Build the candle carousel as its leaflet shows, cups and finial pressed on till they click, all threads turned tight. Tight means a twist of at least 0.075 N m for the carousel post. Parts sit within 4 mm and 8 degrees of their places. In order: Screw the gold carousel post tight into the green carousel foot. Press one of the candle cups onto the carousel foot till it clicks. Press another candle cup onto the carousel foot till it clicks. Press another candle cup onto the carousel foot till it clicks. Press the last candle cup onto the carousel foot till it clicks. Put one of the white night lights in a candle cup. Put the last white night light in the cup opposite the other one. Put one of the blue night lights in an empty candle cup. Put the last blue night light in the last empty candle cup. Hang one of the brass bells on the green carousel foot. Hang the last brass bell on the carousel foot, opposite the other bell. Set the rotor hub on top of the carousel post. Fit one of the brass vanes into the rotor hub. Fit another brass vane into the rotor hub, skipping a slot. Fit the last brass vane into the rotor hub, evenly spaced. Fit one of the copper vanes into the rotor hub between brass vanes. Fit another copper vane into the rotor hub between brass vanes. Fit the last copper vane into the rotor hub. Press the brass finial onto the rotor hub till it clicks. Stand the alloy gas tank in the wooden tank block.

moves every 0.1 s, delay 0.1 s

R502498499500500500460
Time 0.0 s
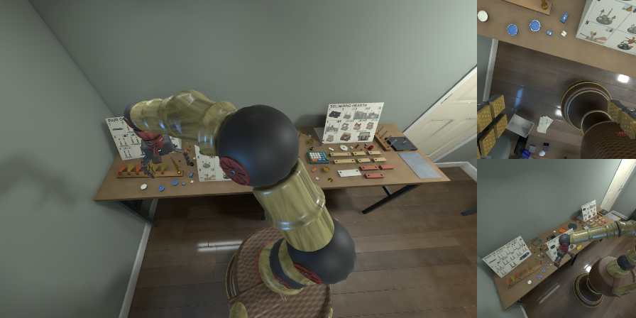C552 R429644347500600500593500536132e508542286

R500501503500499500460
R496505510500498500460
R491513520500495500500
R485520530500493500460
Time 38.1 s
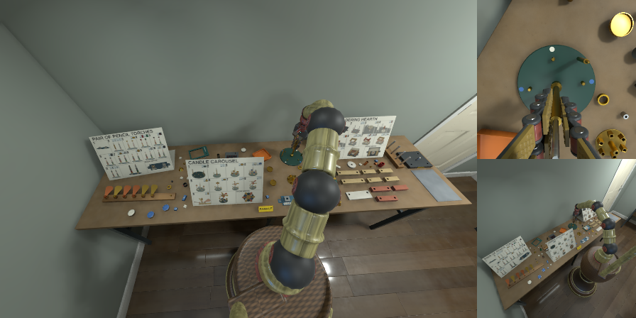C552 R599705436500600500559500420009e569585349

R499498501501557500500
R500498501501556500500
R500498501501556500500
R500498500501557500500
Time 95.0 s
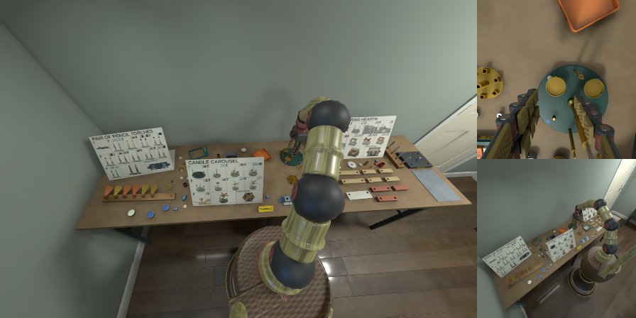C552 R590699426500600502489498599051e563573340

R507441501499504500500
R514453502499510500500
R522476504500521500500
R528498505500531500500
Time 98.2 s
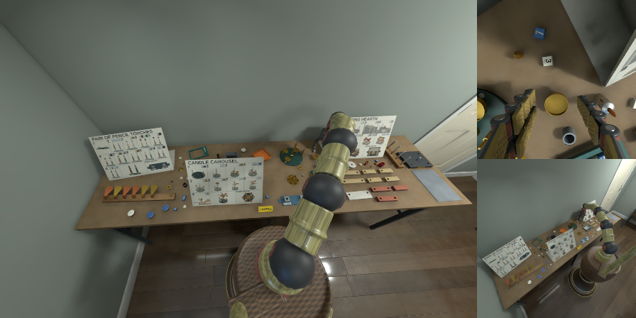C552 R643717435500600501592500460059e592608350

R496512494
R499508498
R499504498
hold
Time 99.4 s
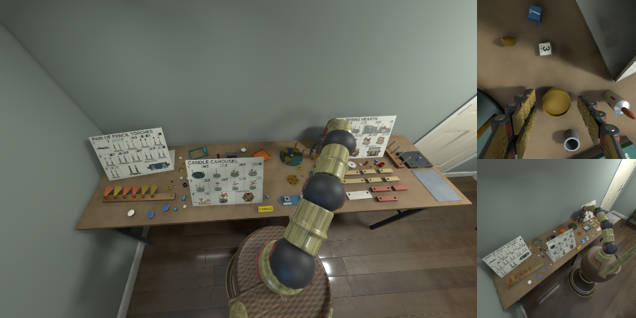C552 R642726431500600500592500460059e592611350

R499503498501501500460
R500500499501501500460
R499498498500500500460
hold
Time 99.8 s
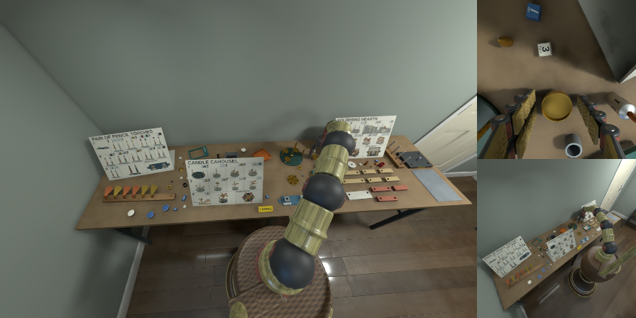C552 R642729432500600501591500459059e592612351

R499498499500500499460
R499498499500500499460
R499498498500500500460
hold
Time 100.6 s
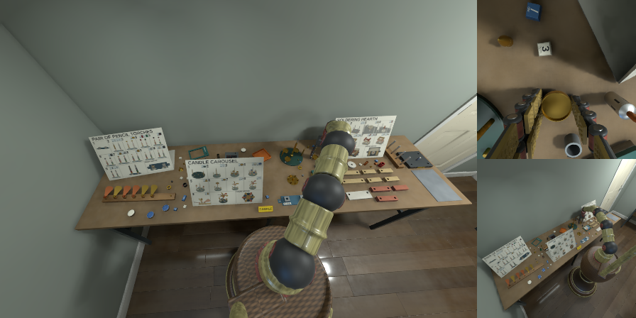C552 R642728431500600500591500460040e592612351

R499479499
R500464499
R499453498
R493449497500503500500
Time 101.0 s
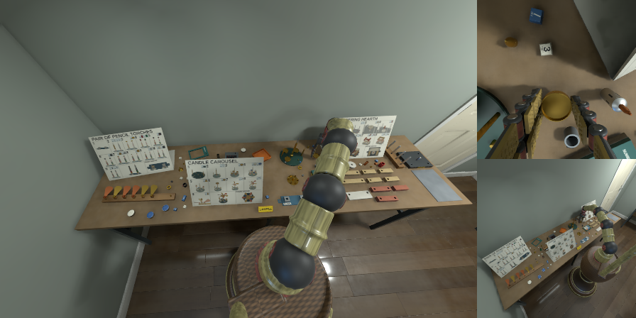C552 R641722431500600500591500460040e591607349

R485453496500508500500
R477465496500519500500
R471477494499530500500
R466486493499535501500
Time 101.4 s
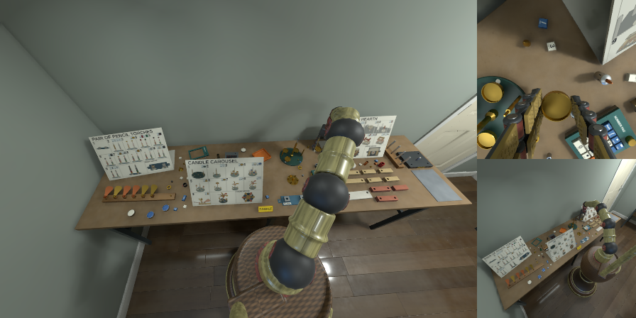C552 R636703431501600501585500448040e587593346

R463488493500536501500
R463491492500536500500
R465495492500535500500
R469503493500533501500
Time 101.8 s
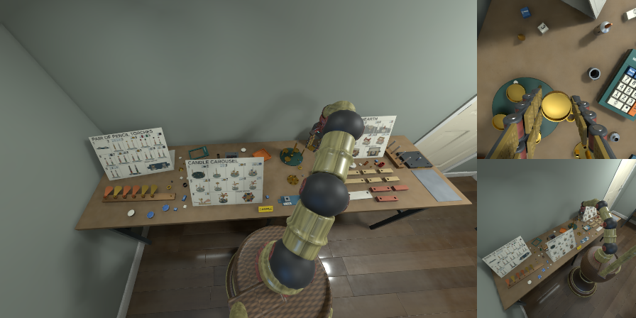C552 R622699428501600500548500412040e579583343

R473512494500528501500
R480525495500517500500
R487533496
R494532497
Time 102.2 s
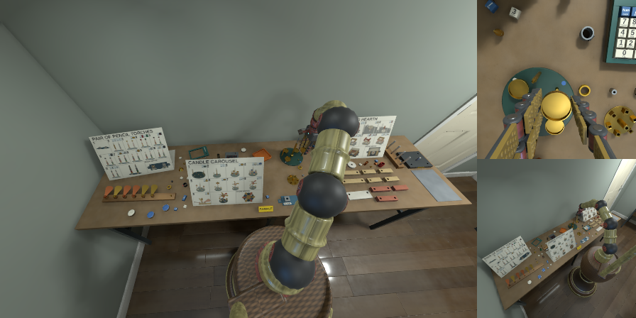C552 R611705427501600500511500401040e574582344

R498523498
R499514498
R499508498
R500504499
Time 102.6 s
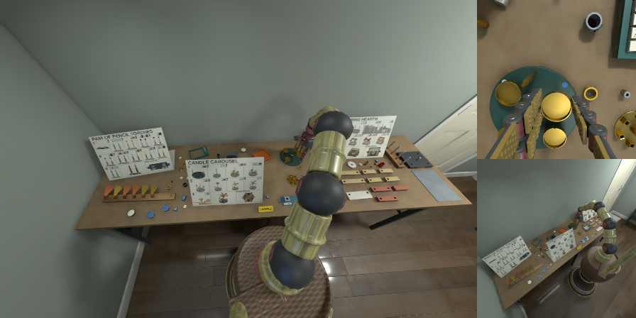C552 R609717426501600500511500401040e574587346

R500503499
hold
hold
hold
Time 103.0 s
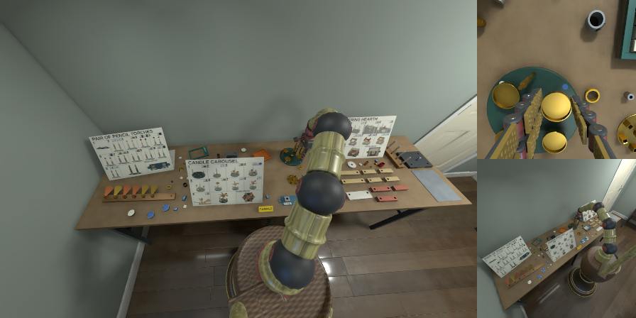C552 R609719426501600500511500401040e575589347

hold
hold
R499502498
R500506498500500501500
R500507498
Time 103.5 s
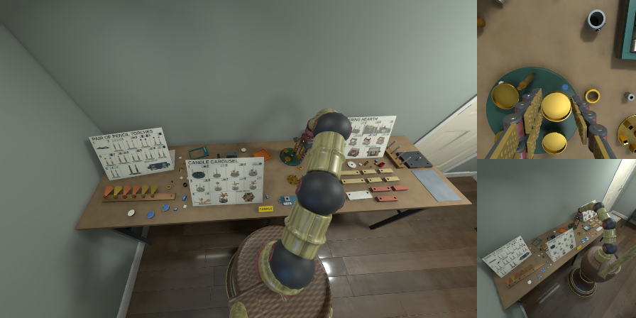C552 R609720426501600500511500401040e575589347

R500503499
hold
hold
hold
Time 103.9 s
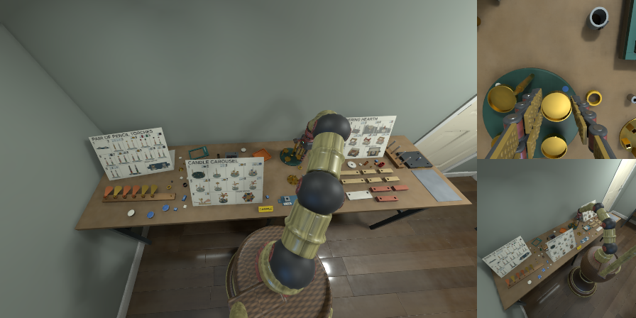C552 R609722426500600500511500401040e575591347

R500498499
hold
hold
hold
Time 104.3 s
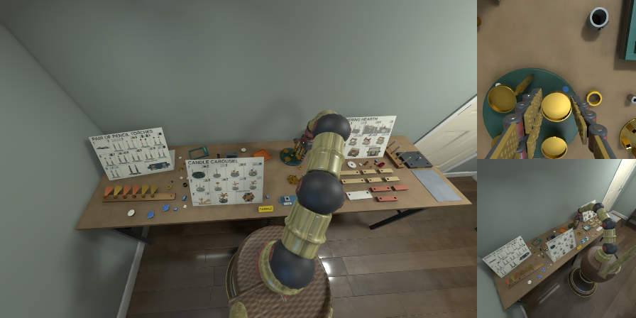C552 R610722426500600500511500401040e576591347

R500499499
R500500499501500499500
R500502499
R499502498
R499503498
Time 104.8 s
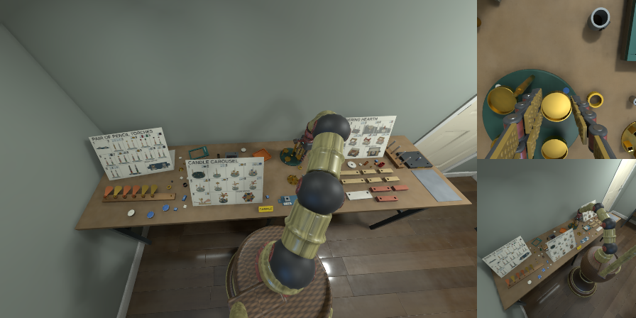C552 R610723426501600501511501401040e575591348

R499503499
R500504499
R500504499
R499503499
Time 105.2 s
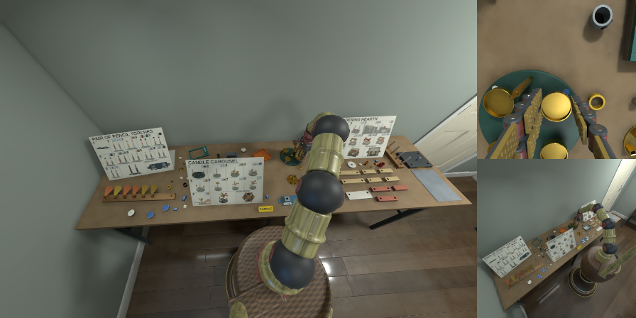C552 R610725426501600501511501401040e576592348

R499502499
R499504499
R499506499
R499509499
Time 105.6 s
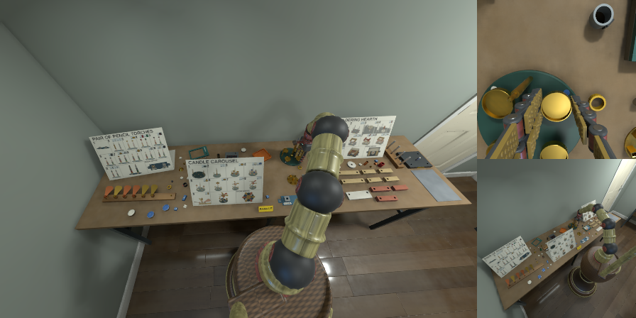C552 R610726427501600501511501401040e576593350

R499511499
R499513499
R500498500
hold
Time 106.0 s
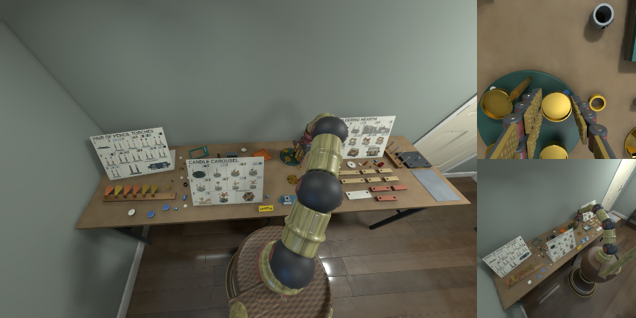C552 R610726428500600500511500401040e577595351

hold
hold
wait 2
R499497498500500500500
hold
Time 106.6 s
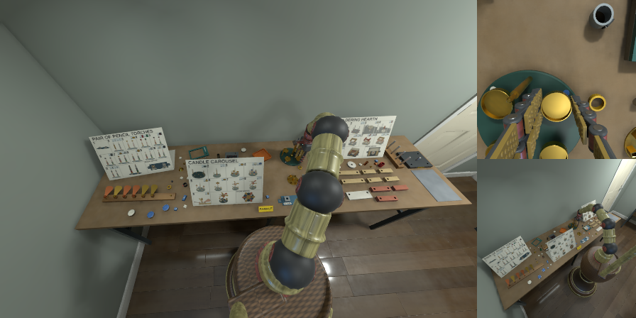C552 R610726426500600500511500401040e576594349

hold
hold
R499498498500500500512
hold
hold
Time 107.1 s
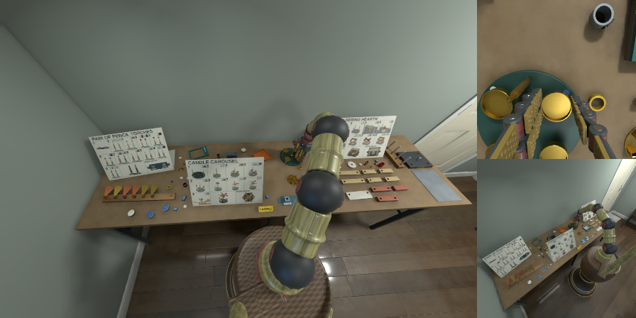C552 R610726426500600500511500401040e576593348

hold
R500497499
hold
R500495499
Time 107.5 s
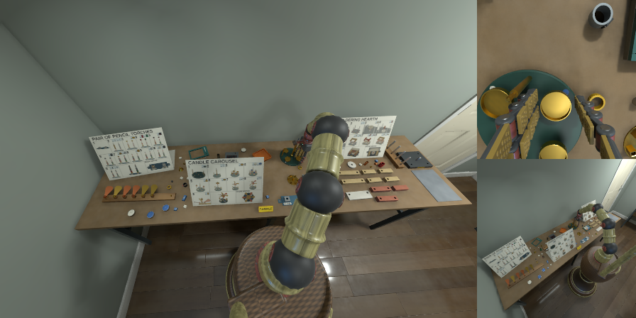C552 R610726426500600500511500401052e576593349

R499487499
R499473500
R500456500
R500444499
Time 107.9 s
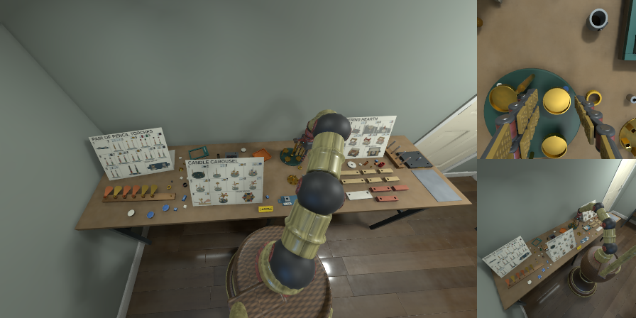C552 R610719426500600500511500401052e575590347

R500435499
R499432498
R498431496
R492438487500499500504
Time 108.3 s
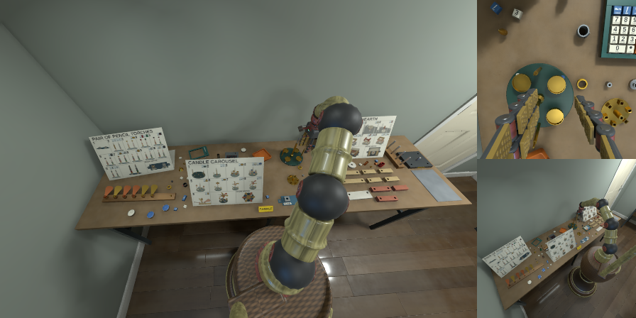C552 R610693426501600501511501401052e572577340

R481455469500495500500
R471474453499492500500
R466490443499491500500
R465500442499490501500
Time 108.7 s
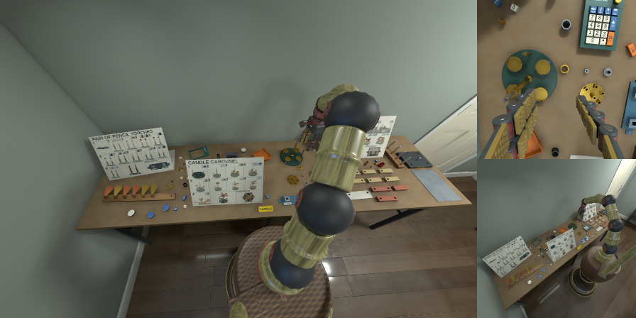C552 R601677412501600502519501402056e566561327

R465505441499490501500
R465505442499491501500
R464504441499491500500
R464503441499490500500
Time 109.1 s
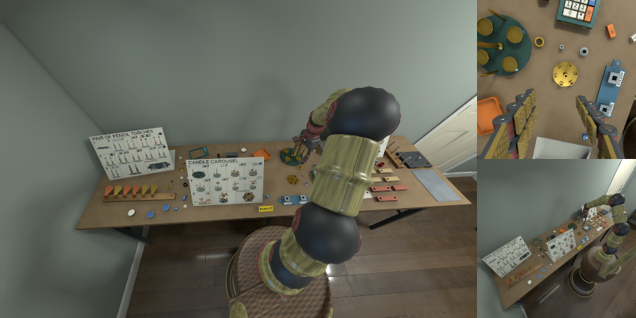C552 R587679389501600502532501405056e557549311

R464503440499490501500
R464504441499490501500
R463505442498490501500
R459504447498490500500
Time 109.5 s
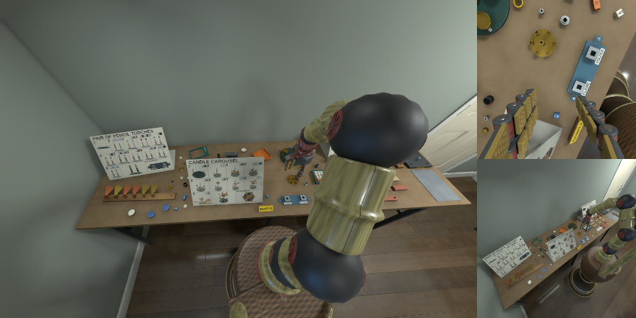C552 R572681365501600502545501411056e549542293

R452505455499490500500
R444505467499490501500
R437506480499490501500
R434506491499490501500
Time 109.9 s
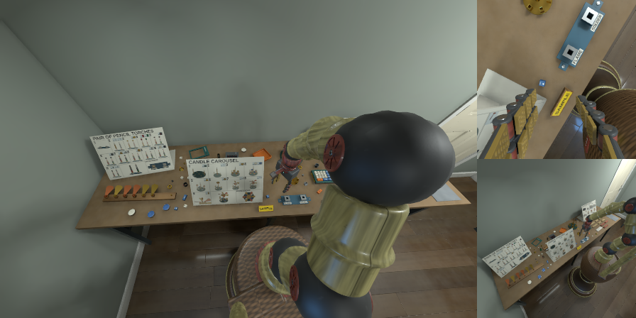C552 R551684349501600501557500418056e542539279

R433506495499490501500
R433506496499490502500
R433506497500490502500
R433506497500490502500
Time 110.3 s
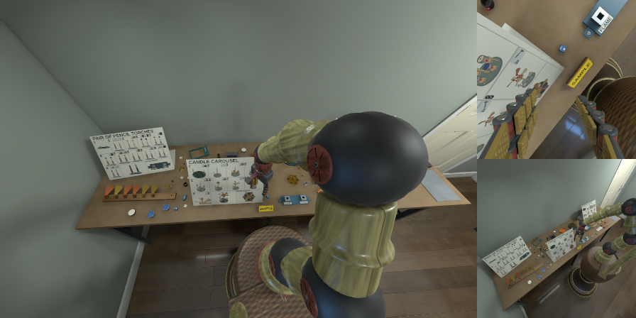C552 R524687347502600501569499427056e537539279

R432506497500490503500
R432505497500490503500
R432506497500491502500
R432506497499491502500
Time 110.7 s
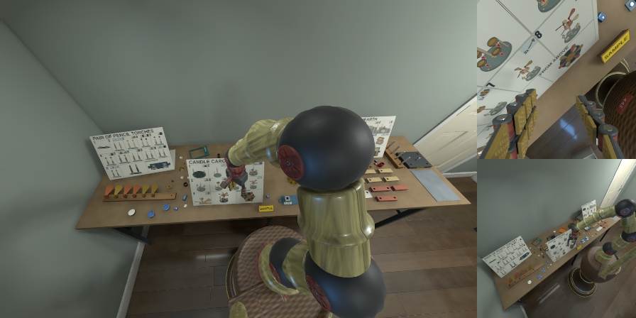C552 R496690346502600501578499438056e528541285

R432506497499490502500
R433506497500490502500
R433506497500490502500
R433505497500491502500
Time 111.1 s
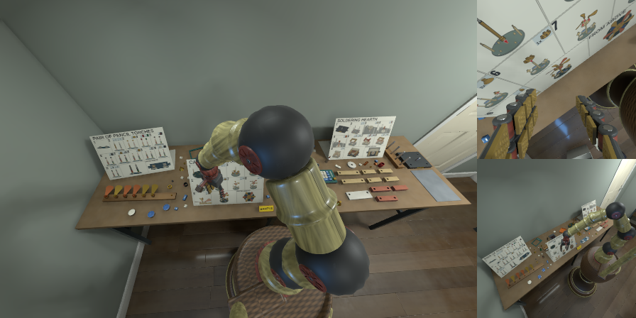C552 R468693344502600501586498449056e515545291

R432505497500491502500
R432506497499490502500
R432506497499490502500
R432506497500490502500
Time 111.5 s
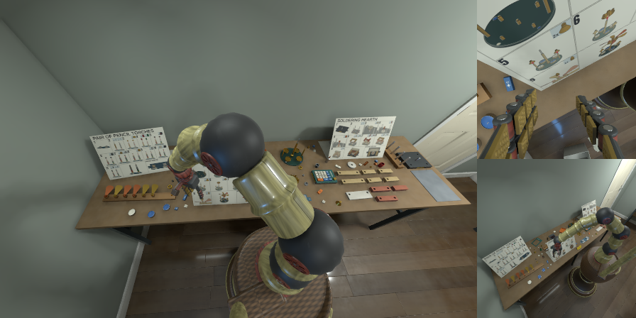C552 R440696343502600500592498462056e499552296

R433506497500490502500
R433506497500490502500
R432505497500491502500
R432506497500491502500
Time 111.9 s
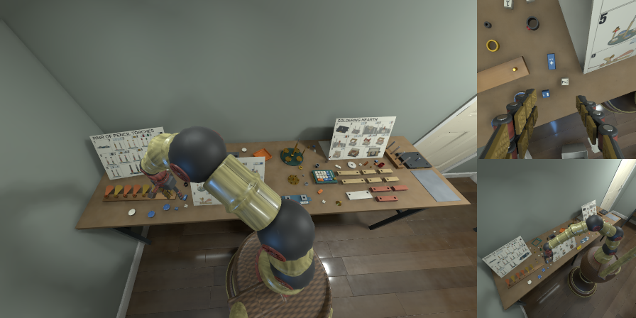C552 R413698342502600500597499475056e483561299

R432506497500490502500
R433506497500490502500
R432506497500490502500
R433506496500490501500
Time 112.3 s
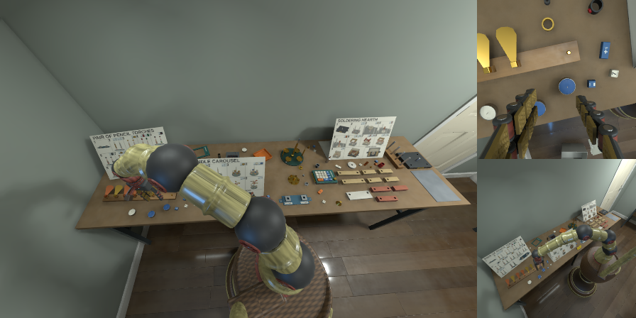C552 R385701341501600500599499488056e466574300

R435506497501491501500
R438506497501491502500
R445507497500492502500
R453508497500493502500
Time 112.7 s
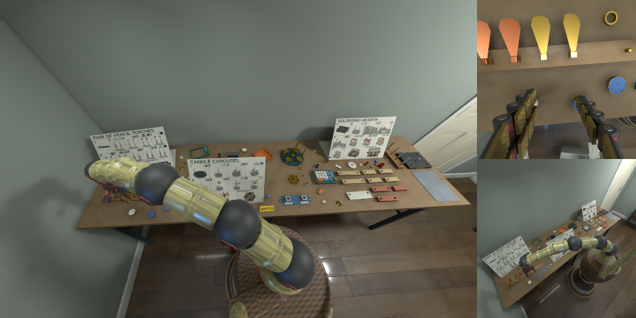C552 R359704340501600500600499502056e451594301

R467513498500494502500
R480517498500495502500
R492517499501497501500
R498512499
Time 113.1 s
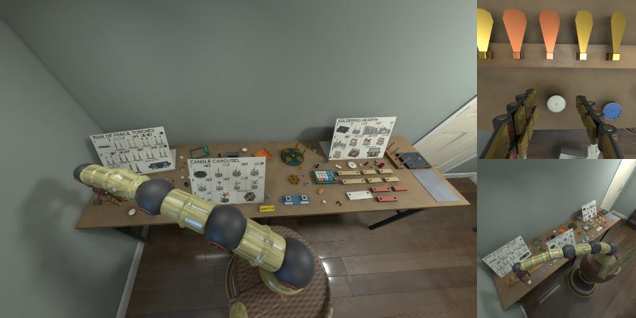C552 R346710340501600500600499510056e442614301

R501507499500499501500
R502503499
hold
hold
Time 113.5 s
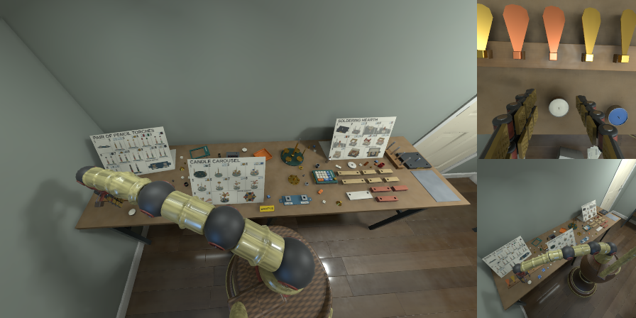C552 R345714340500600500599500511056e441618301

R502498499
hold
R503499498
R504501493
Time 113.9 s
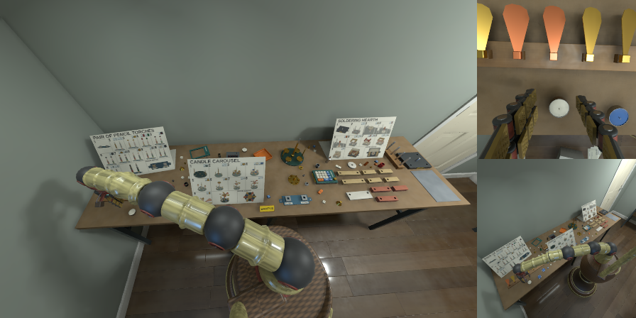C552 R345714340500600500599500511056e441618301

R505504487
R506509482
R506513481
R505514486
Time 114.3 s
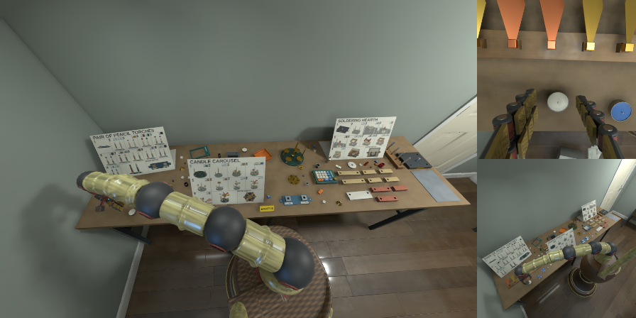C552 R346718335500600500599500511056e441616299

R503512494
R503508498
R503505499
hold
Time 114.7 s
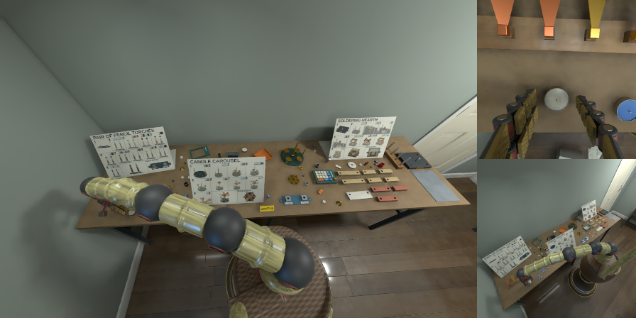C552 R347723332500600500599500511056e440617298

hold
hold
hold
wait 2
R503497500
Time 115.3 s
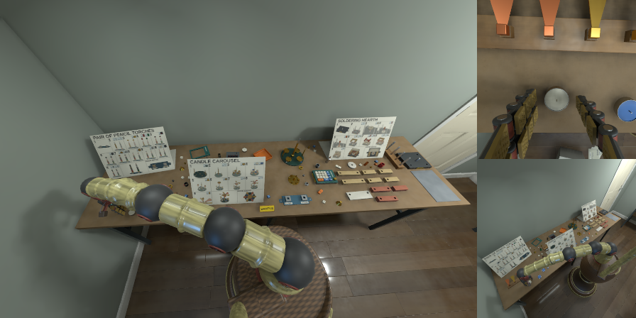C552 R347723332500600500599500511056e440617298

R504497500
Re499512500
R503498499
hold
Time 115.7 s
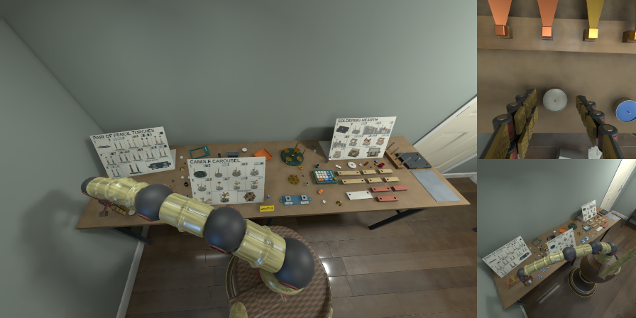C552 R347723332500600500599500511056e441616298

hold
R501505499
R501510498
R501512498
R500505499500500501475
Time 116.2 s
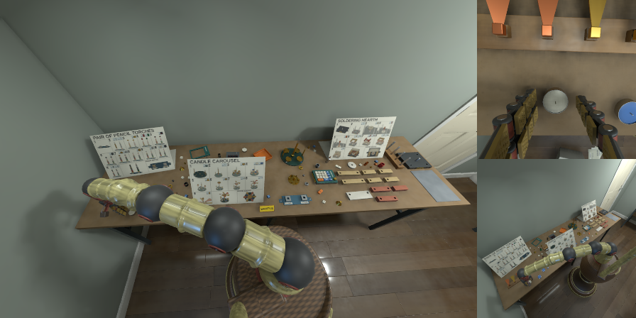C552 R347726332501600500599499511056e440619298

R502501499
hold
hold
hold
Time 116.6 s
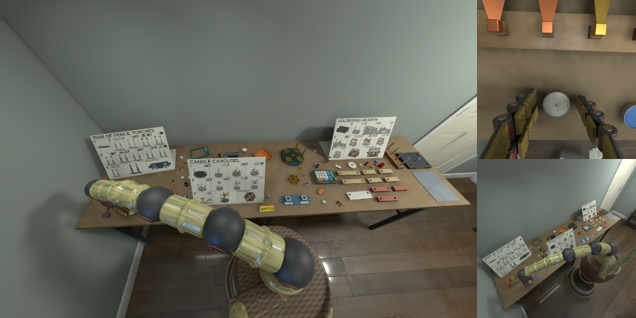C552 R347728332500600500599500511055e440620298

hold
hold
hold
R502496499
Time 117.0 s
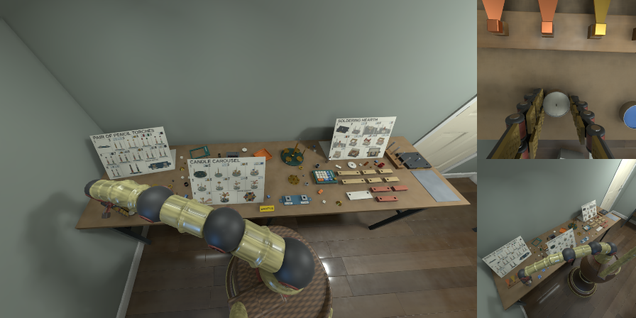C552 R347728332500600500599500511036e440620298

R502489499
R502478499
R502461500
R502448499
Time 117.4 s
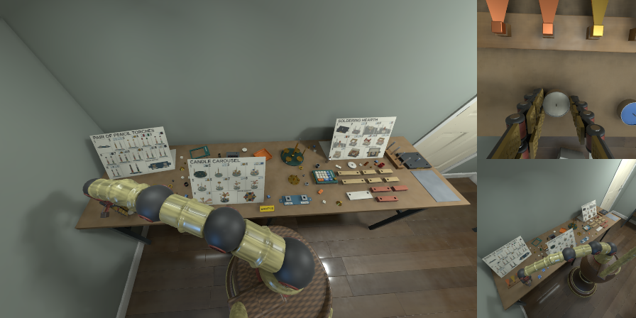C552 R347724332500600500599500511036e441617298

R501437500
R502433500
R504432503
R509436509
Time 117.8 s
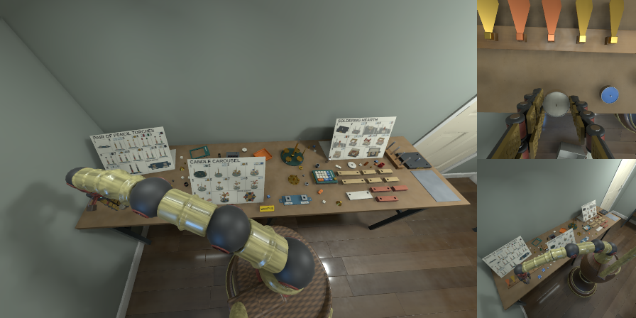C552 R347701332499600500599501511036e444603297

R521451524500504499500
R533469539500508499500
R541486549499509500500
R542492552500509500500
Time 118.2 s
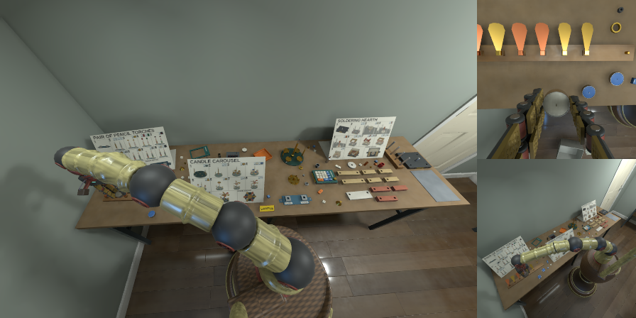C552 R354681342500600500600500506036e450591301

R542495552500509500500
R541496550501509499500
R541496551501509500500
R542497551501509500500
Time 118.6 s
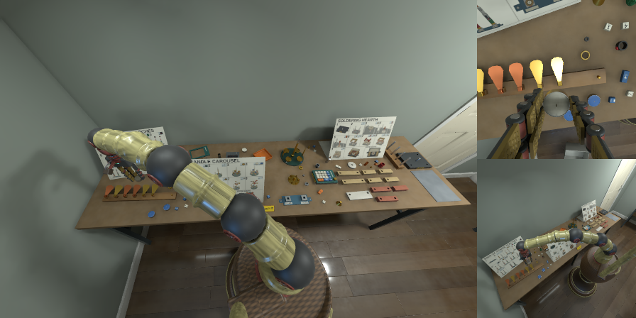C552 R371679363499600500600501492036e460585310

R543496551500509500500
R543496550500509499500
R546497547500509499500
R550497542501510500500
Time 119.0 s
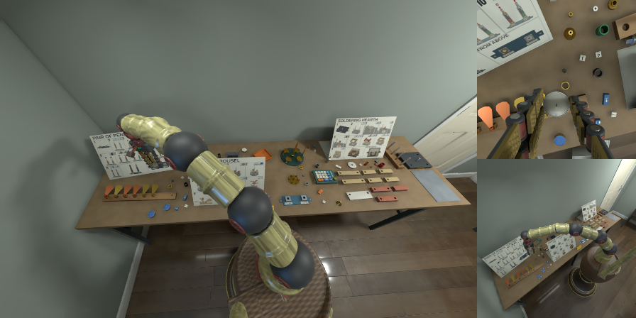C552 R388679384499600500598501479036e468583320

R556496533501510500500
R561494525501509500500
R564495518500509499500
R565495515500509499500
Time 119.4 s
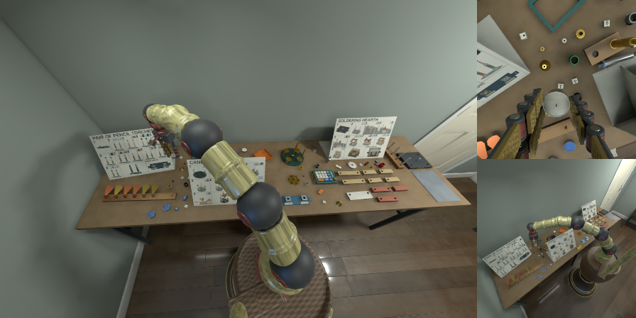C552 R410678399499600500594501466036e480576325

R565497515500509499500
R565497515500509499500
R565497515500509499500
R566496514500509499500
